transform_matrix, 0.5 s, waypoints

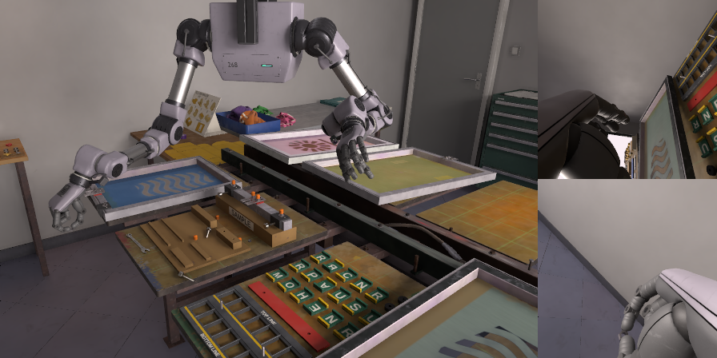R 570 -409 71, 0 0 -100, 90 -44 0, 0, tips 15 36 108, 22 55 109, 5 45 65, -12 42 58, -28 39 52. L 427 414 282, 42 53 -74, -90 36 -26, 96, tips 15 12 123, 26 -105 124, 5 -106 125, -16 -106 122, -40 -102 103. Base. Camera 1460 481 668, -89 -27 -36, -29 96 0
right matrix: 0.437 0.900 0.001 0.570 0.900 -0.437 0.001 -0.409 0.002 0.000 -1.000 0.071; gripper: 0.000; thumb: 0.015 0.036 0.108; index: 0.022 0.055 0.109; middle: 0.005 0.045 0.065; ring: -0.012 0.042 0.058; little: -0.028 0.039 0.052
left matrix: -0.130 -0.897 0.422 0.427 -0.768 0.361 0.529 0.414 -0.627 -0.255 -0.736 0.282; gripper: 0.096; thumb: 0.015 0.012 0.123; index: 0.026 -0.105 0.124; middle: 0.005 -0.106 0.125; ring: -0.016 -0.106 0.122; little: -0.040 -0.102 0.103
base: 0.000 0.000 0.000

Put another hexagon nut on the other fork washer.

right matrix: 0.437 0.900 0.000 0.569 0.900 -0.437 0.000 -0.409 0.000 0.000 -1.000 0.071; thumb: 0.016 0.040 0.107; index: 0.022 0.051 0.107; little: -0.027 0.039 0.053
left matrix: -0.131 -0.897 0.423 0.427 -0.769 0.361 0.528 0.413 -0.626 -0.256 -0.737 0.282
base: -0.011 -0.119 -0.128
